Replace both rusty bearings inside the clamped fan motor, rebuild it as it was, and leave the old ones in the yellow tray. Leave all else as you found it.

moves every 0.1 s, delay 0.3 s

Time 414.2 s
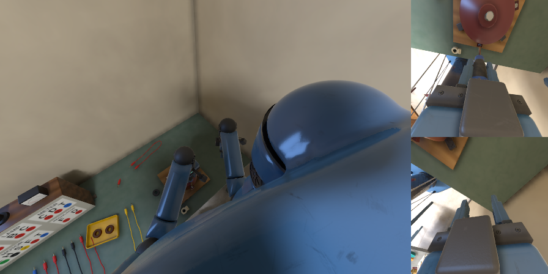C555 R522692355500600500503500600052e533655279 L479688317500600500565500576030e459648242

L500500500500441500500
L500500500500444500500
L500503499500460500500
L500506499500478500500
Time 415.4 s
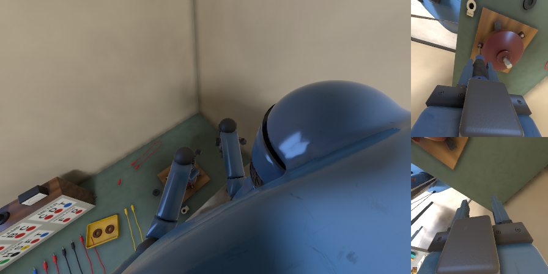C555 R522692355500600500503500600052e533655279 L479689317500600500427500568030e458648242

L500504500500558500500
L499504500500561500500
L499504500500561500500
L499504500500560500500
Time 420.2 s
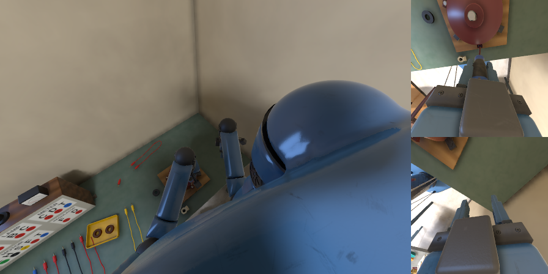C555 R522692355500600500503500600052e533655279 L479690317500600500597500525030e459648242

L500498500500536500500
L500495500500510500500
L500495500500478500500
L500497500500453500500
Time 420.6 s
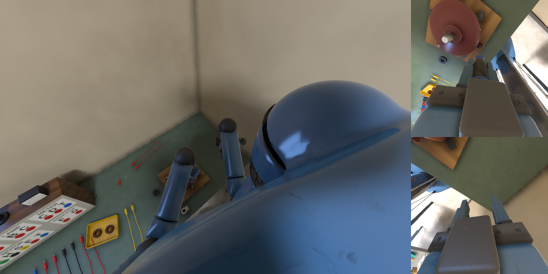C555 R522692355500600500503500600052e533655279 L479690317500600500584500446030e458648242

L500499499500443500500
L500499499500441500500
L500499500500441500500
L500499500500441500500
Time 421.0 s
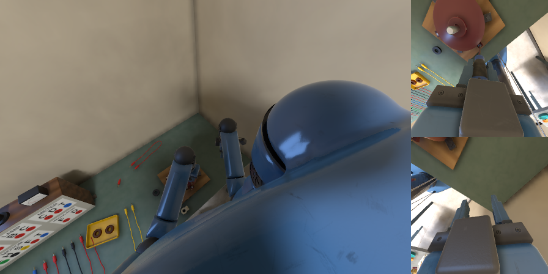C555 R522692355500600500503500600052e533655279 L479688317500600500599500485030e459648242

L500500500500441500500
L500500499500441500500
L500500499501440500500
L500500500501440500500
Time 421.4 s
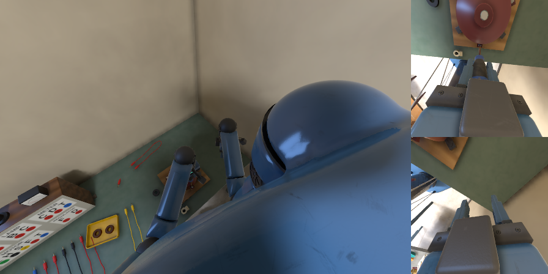C555 R522692355500600500503500600052e533655279 L479688317500600500574500568030e459648242

L500499500500441499500
L500499500500441499500
L500499500500441500500
L500500499500444500500
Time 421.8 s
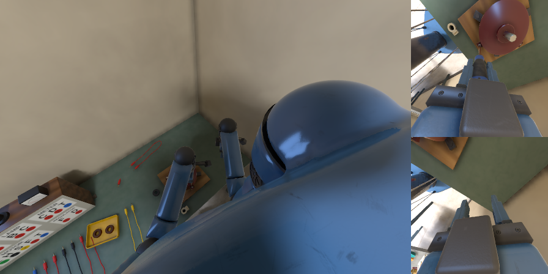C555 R522692355500600500503500600052e533655279 L479689317500600500493500600030e459648242

L500504499500460500500
L500507500500478500500
L500504500500491500500
L500504500
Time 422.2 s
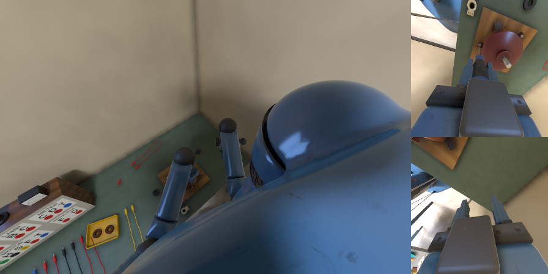C555 R522692355500600500503500600052e533655279 L479689317500600500421500561030e458648242

hold
L500504500500500500500
hold
hold
L500504500500526500500
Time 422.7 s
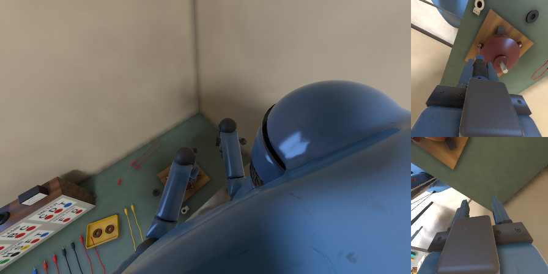C555 R522692356500600500503500600052e533655279 L479689317500600500414500550030e458648242

L500504500500551500500
L500504500500559500500
L499504500500560500500
L499504500500561500500
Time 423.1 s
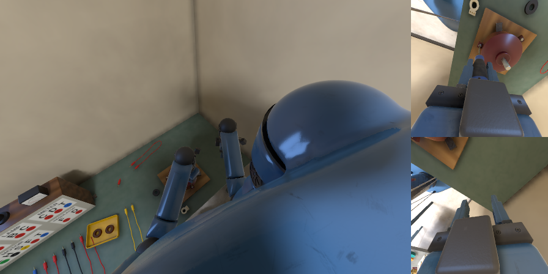C555 R522692356500600500503500600052e533655279 L479689317500600500429500570030e459648243

L499504500500561500500
L499504500500560500500
L499504500500560500500
L500504500500561500500
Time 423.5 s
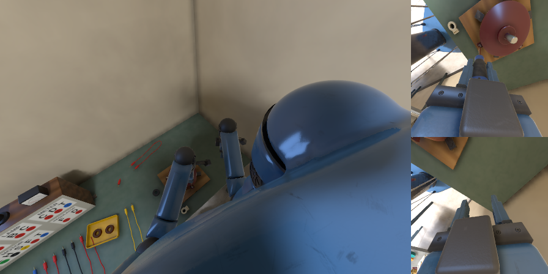C555 R522692355500600500503500600052e533655279 L479689317500600500510500600030e458648243

L500504500500561500500
L500504500500561500500
L500504500500561500500
L500504500500560500500
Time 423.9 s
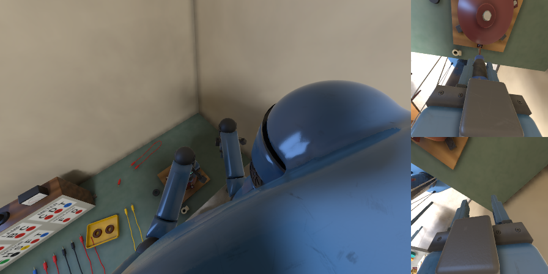C555 R522692355500600500503500600052e533655279 L479689318500600500584500554030e459648243

L500504500500560500500
L500504500500561500500
L500503500500557500500
L499500500500536500500
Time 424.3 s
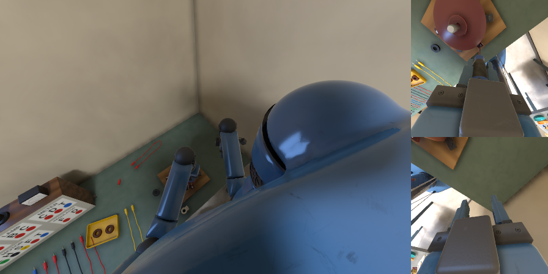C555 R522692355500600500503500600052e533655279 L479689318500600500595500469030e459648243

L499497500500509500500
L500496499500478500500
L501497499500454500500
L500499499500443500500
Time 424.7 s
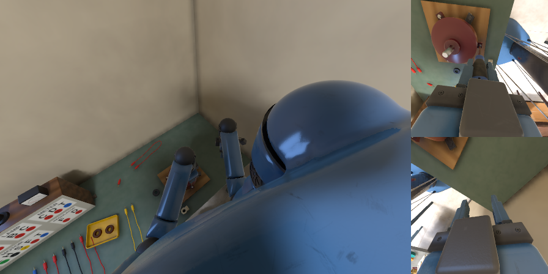C555 R522692355500600500503500600052e533655279 L479689317500600500557500418030e459648242

L500499500500441500500
L500500500500441499500
L500500500500441499500
L500500500500441500500
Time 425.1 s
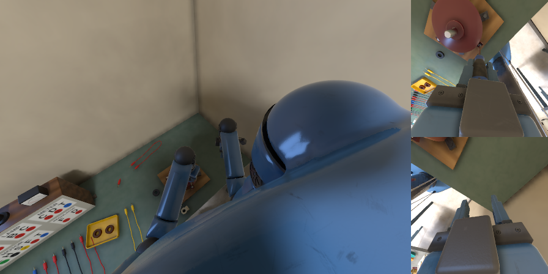C555 R522692355500600500503500600052e533655279 L479689317500600500596500473030e459648242

L500499500500441500500
L500499499500441500500
L500500499500440500500
L500500500500440500500
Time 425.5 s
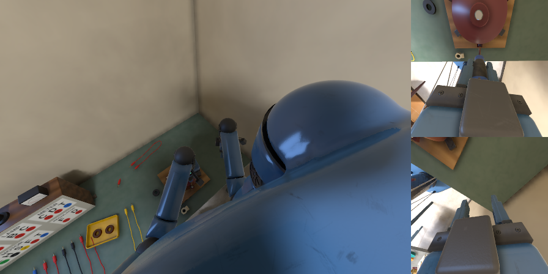C555 R522692355500600500503500600052e533655279 L479689317500600500581500558030e459648242

L500499500500441500500
L500499500500441500500
L500500500500444500500
L500504500500459500500
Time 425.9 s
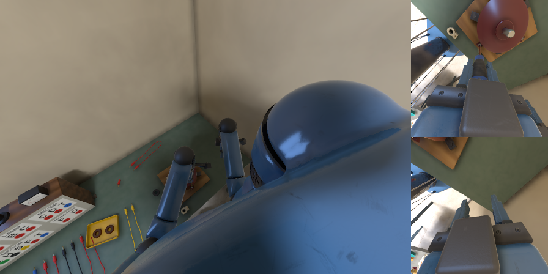C555 R522692355500600500503500600052e533655279 L479689317500600500505500600030e458648242

L500507500500476500500
L500505499500489500500
hold
hold
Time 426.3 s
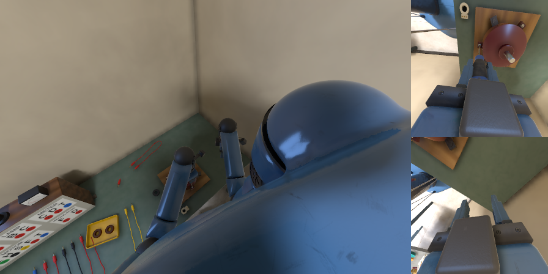C555 R522692355500600500503500600052e533655279 L479690317500600500439500579030e458648242

L500502500500500500500
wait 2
L500502500500524500500
L500502500500548500500
L500502499500557500500
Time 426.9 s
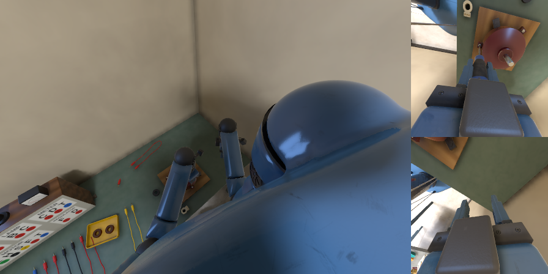C555 R522692355500600500503500600052e533655279 L479690317500600500434500575030e458648242

L500502499500558500500
L500502499500558500500
L500502500500558500500
L500502500500558500500
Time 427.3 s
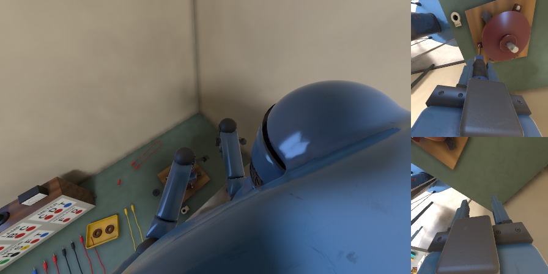C555 R522692355500600500503500600052e533655279 L479690317500600500483500599030e458648242

L500502499500558500500
L500502499500558500500
L500502499500558500500
L500502500500557500500
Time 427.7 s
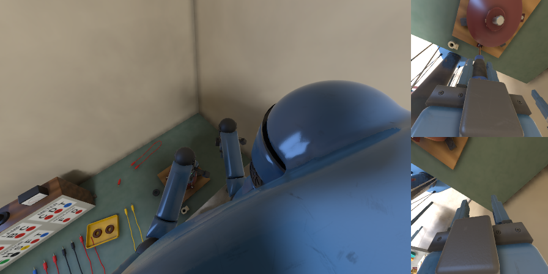C555 R522692355500600500503500600052e533655279 L479690317500600500564500577030e459648242

L500502500500557500500
L500502500500558500500
L500502500500558500500
L499502500500558500500
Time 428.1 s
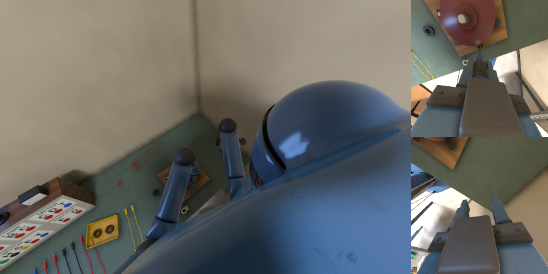C555 R522692355500600500503500600052e533655279 L479690317500600500600500503030e458649242

L499502500500557500500
L500502499500549500500
L500502499500541500500
L500502500500537500500
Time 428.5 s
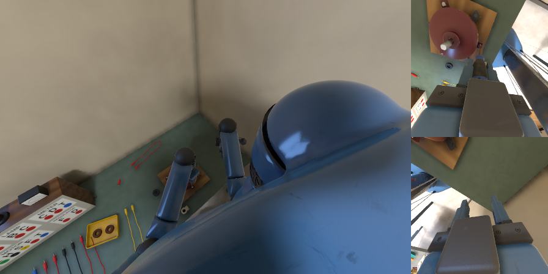C555 R522692355500600500503500600052e533655279 L479690317500600500568500426030e458648242

L500502500500534500500
L500502500500523500500
hold
hold
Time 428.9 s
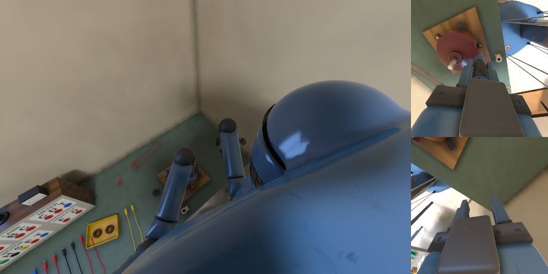C555 R522692355500600500503500600052e533655279 L479690317500600500512500401030e458648242

L500502499
hold
L500501499500498500500
L500499500500495500500
L500496500500496500500
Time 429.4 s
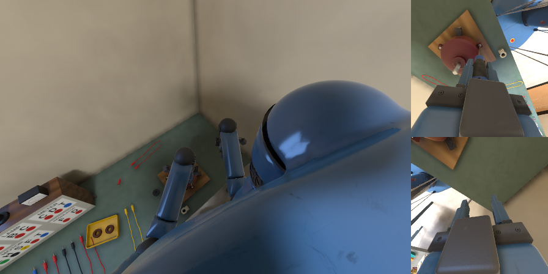C555 R522692355500600500503500600052e533655279 L479690317500600500494500400030e458648242

L500492500500498500500
L500485501500498499500
L500479505500494498500
L500483518498481494500
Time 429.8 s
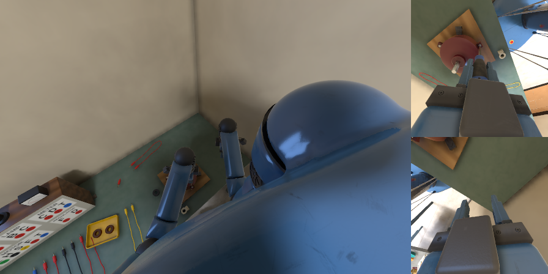C555 R522692355500600500503500600052e533655279 L479690317500600500499500400030e458648242

R498499500500500502500 L501490532496467488500
R487498503500500510500 L500495540495459485500
R475495505500499520500 L500497544493456485500
R463491506500499531500 L500498544490455485500
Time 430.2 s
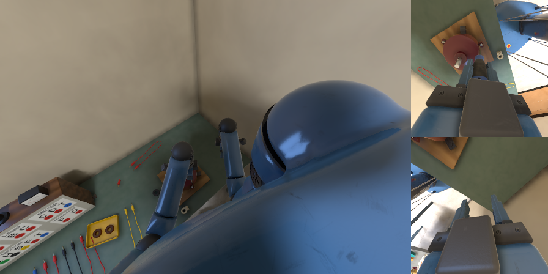C555 R522692356500600500503500600052e533655280 L479683321504600500513499401030e458647247

R456487506501499538500 L500500543488456485500
R454484506501498540500 L501502542485457485500
R455483506501498539500 L501502541483459485500
R463485506501499533500 L500502535484466487500
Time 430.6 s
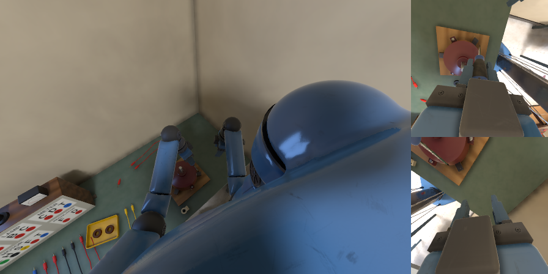C555 R512690357472596500502501600052e533655280 L479681339528596499568479430030e455638261

R474489505500499525500 L499502527488474490500
R486494502500499514500 L499501515494486495500
hold
L501499499500499500500
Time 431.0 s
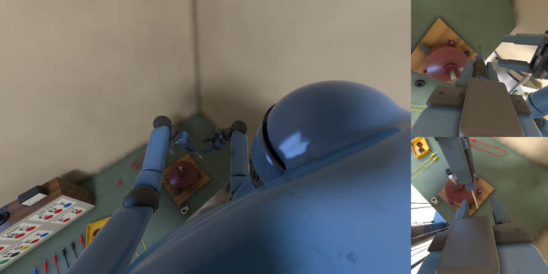C555 R493683360426567499499500600052e533655281 L479682356549587499586451487030e450624277

hold
hold
R492506500
R484511500
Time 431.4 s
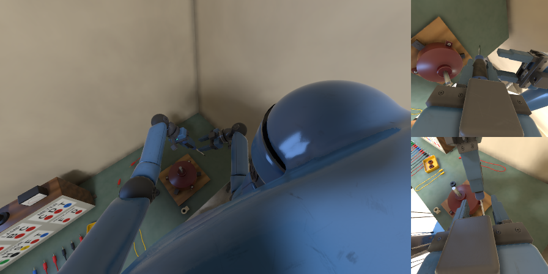C555 R490682360418557499498500600052e533655281 L479683360553585501585447501030e449620281

R481513500501500500500
R483511500
R487509499
R491506499
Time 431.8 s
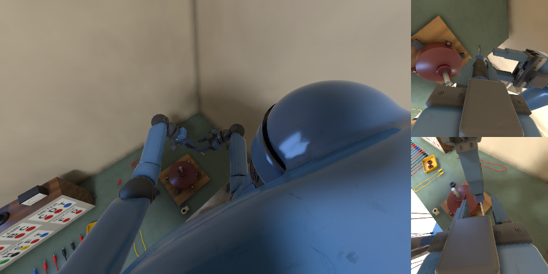C555 R486684360418557498498500600052e533655281 L479683360553585501585447501030e449620281

R495503499
hold
R500500500
R500500500500500500465
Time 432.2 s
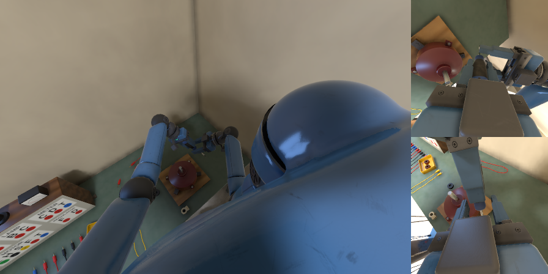C555 R481688360418557499498499600052e533655281 L479683360553585501585447501030e449620281

hold
hold
hold
hold
hold
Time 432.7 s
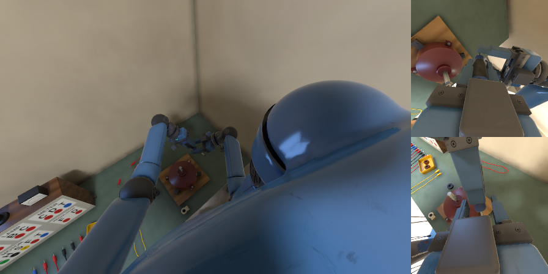C555 R480689360418557499498499600052e533655281 L479683360553585501585447501030e449620281

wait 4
L500500500500500500522
hold
hold
L500499499
hold
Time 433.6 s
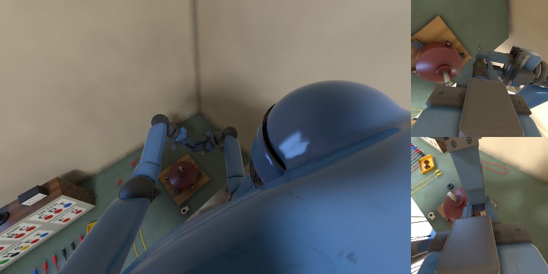C555 R480689360418557499498499600027e533655281 L479683360553585501585447501030e449620281

hold
hold
hold
L496493500
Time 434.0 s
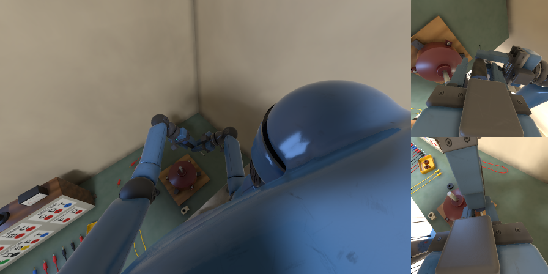C555 R480689360418557499498499600027e533655281 L479683360553585501585447501052e449620281

L488481500
L481470500
L477463500
R499504506498504495500 L475468495500499501500
R496512518495511488500 L473482489499496503500
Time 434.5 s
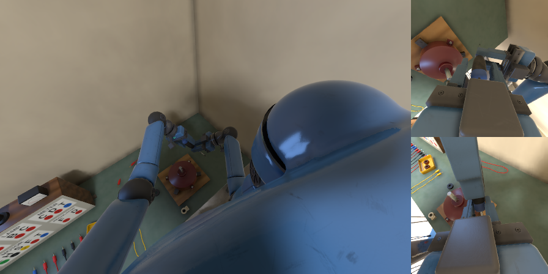C555 R480689360418557499498499600027e533655281 L476677360553585501585447501052e448621280

R492520528491517481500 L472503480497492506504
R491526535488522476500 L470522471496488509500
R491529539488524473500 L469533466495486511500
R491528540488525472500 L468535464495486512500
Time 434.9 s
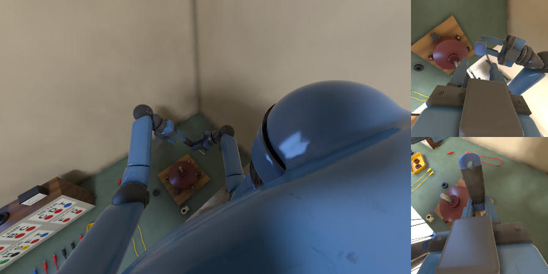C555 R479693365426567504510505599027e532655283 L464666357550587503587450505052e443624278

R492526537488524474500 L470533465496487511500
R494523533489522476500 L473531468496487510500
R495521529490520478500 L475528471496488510500
R495516524492517481500 L475528471497488510500
